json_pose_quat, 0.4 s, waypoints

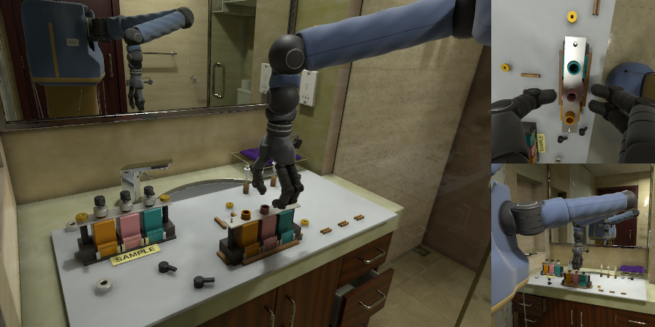R 681 -336 960, 1 0 -100, -99 14 -1, 54, tips 0 -39 163, 15 38 165, -15 38 164. Base. Camera 192 242 1348, 67 -65 -37, -68 -73 6
{"arm": {"position": [0.681, -0.336, 0.960], "rotation": [0.006, -0.656, 0.755, -0.002], "gripper": 0.054, "thumb": [0.000, -0.039, 0.163], "index": [0.015, 0.038, 0.165], "middle": [-0.015, 0.038, 0.164]}, "base": [0.000, 0.000, 0.000]}

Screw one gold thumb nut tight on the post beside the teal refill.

{"arm": {"gripper": 0.152, "thumb": [0.000, -0.090, 0.177], "index": [0.015, 0.086, 0.179], "middle": [-0.015, 0.085, 0.179]}}
